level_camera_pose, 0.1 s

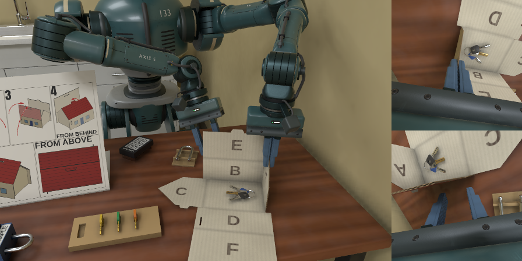R 34 404 668, 29 89 -35, -92 35 14, 36. L 157 377 567, -2 100 0, -99 -2 14, 1. Base. Camera 482, -1 47 88, 100 2 0
R508601417529589465408535514036 L539594392498600500401498514001 B500500500

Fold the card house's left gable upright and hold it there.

R496599418527594481406530514060 L539594392498600500401498515001
